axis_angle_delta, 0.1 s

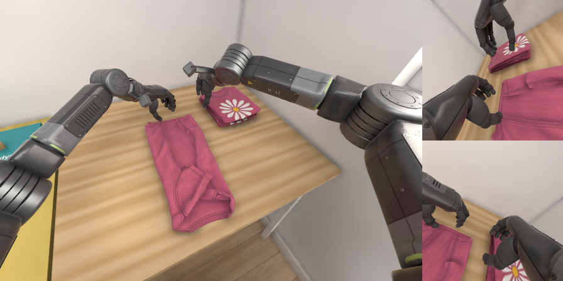R 703 -95 115, 15 16 -98, 98 11 16, 47, tips 15 16 124, 21 77 126, 4 78 126, -13 78 122, -28 80 110. L 712 39 56, 12 -14 -98, -65 74 -18, 44, tips 15 -19 124, 21 -77 125, 4 -79 125, -13 -76 122, -27 -78 109. Base. Camera 164 -16 480, 67 -14 -73, -18 -98 3

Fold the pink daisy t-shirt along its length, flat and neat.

right position: 0.0 0.0 0.0; gripper: 4.7; thumb: 0.0 0.0 0.0; index: 0.0 0.0 0.0; middle: 0.0 0.0 0.0; ring: 0.0 0.0 0.0; little: 0.0 0.0 0.0
left position: 0.1 0.9 0.5; rotation: 0.18 0.19 0.97 7.2; gripper: 3.8; thumb: 0.0 -0.5 -0.1; index: 0.0 0.3 0.0; middle: 0.0 0.2 0.0; ring: 0.0 0.3 0.0; little: 0.0 0.2 0.0
base: 0.0 0.0 0.0
